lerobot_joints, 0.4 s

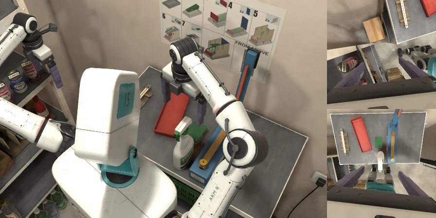R joints 137 3 -98 75 136 -98 72, 371 36 364, 0 0 -100, 0 -100 0, 128. L joints 43 132 -40 99 121 -95 -18, 206 589 272, 0 0 -100, 0 -100 0, 128. Torso joints 397. Camera -145 -395 1253, 43 43 -79, 67 -74 -4
{"right_j1.pos": 136.8, "right_j2.pos": 3.4, "right_j3.pos": -97.8, "right_j4.pos": 74.9, "right_j5.pos": 136.3, "right_j6.pos": -98.1, "right_j7.pos": 71.6, "right_grip.pos": 100, "left_j1.pos": 42.7, "left_j2.pos": 131.8, "left_j3.pos": -40.4, "left_j4.pos": 99.2, "left_j5.pos": 120.7, "left_j6.pos": -94.6, "left_j7.pos": -17.9, "left_grip.pos": 100, "t1.pos": 397.0}

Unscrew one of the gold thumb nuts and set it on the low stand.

{"right_j1.pos": 135.7, "right_j2.pos": 7.3, "right_j3.pos": -97.4, "right_j4.pos": 82.0, "right_j5.pos": 133.2, "right_j6.pos": -94.8, "right_j7.pos": 69.2, "right_grip.pos": 69, "left_j1.pos": 42.6, "left_j2.pos": 131.9, "left_j3.pos": -40.3, "left_j4.pos": 99.3, "left_j5.pos": 120.8, "left_j6.pos": -94.6, "left_j7.pos": -17.8, "left_grip.pos": 100, "t1.pos": 397.0}
